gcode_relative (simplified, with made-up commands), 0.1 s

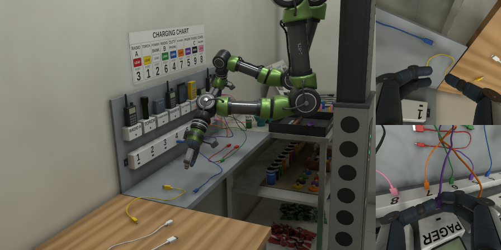R 554 -143 207, 24 33 -91, -8 94 32, 5, tips 0 -11 128, 12 12 131, -12 11 131. L 391 416 112, 28 13 -95, -29 96 4, 21, tips 0 20 129, 12 -18 131, -12 -19 131. Base. Camera -281 1555 646, 48 -83 -27, -87 -49 -6

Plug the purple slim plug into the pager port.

T1 G91 G1 X0.0 Y0.0 Z0.0 A0.0 B0.0 C0.0 S0.0
T2 G91 G1 X0.0 Y0.0 Z0.0 A0.0 B0.0 C0.0 S21.5
